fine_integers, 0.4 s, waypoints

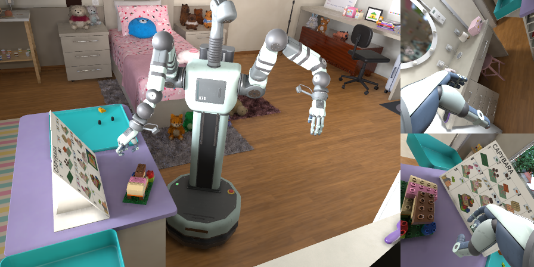R 497 -299 897, 0 -1 -100, 72 -69 0, 21, tips 14 16 90, 14 62 91, 6 37 61, -8 34 54. L 323 460 1041, 0 0 -100, -100 0 0, 81, tips 13 10 103, 18 -89 104, 3 -90 105, -11 -90 102. Base. Camera 1516 100 1688, -84 -8 -53, -14 99 6
49663,-29926,89664,28862,12281,-37,2101,1389,1612,9033,1360,6217,9142,566,3729,6058,-825,3411,5392,32334,45966,104086,22196,-22195,8,8060,1261,1028,10332,1775,-8901,10427,334,-8950,10525,-1055,-9013,10209,0,0,0

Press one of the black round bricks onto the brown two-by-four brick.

40775,-41636,89029,29651,10062,-120,2160,1391,1556,9024,1321,6224,9142,471,3652,6181,-826,3415,5531,32368,45937,104066,22200,-22201,-4,8060,1261,1028,10332,1775,-8901,10427,334,-8950,10525,-1055,-9013,10209,4,0,-3
